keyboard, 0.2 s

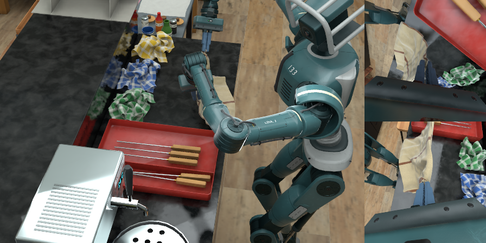R 104 1208 1762, -10 78 -61, -97 -22 -13, 2. L 64 1210 1471, 6 94 34, -98 12 -18, 6. Base. Camera 1359, 1 67 74, 100 -1 0

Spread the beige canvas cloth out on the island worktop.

R> a18 f18 w3 L> a17 f18 w3 x1
